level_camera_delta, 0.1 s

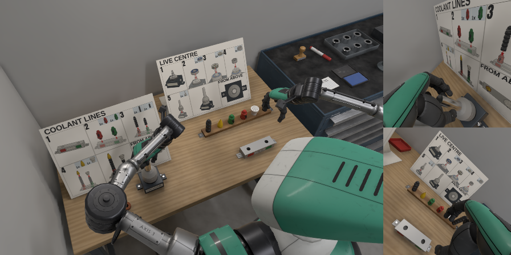R 297 838 742, 0 100 -1, -50 1 86, 58, tips 14 10 124, 24 83 125, 6 83 125, -10 40 66, -21 39 59. L -172 916 583, 0 100 1, 98 -1 19, 27, tips 15 -26 125, 23 -67 126, 6 -68 125, -10 -40 66, -21 -39 60. Base. Camera 1932, -1 78 63, 100 1 0

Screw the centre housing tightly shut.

R500500500t500500500i500500500m500500500r500500500l500500500 L500498499499474501499t500500500i500500500m500501500r500500500l499500499 B500500500
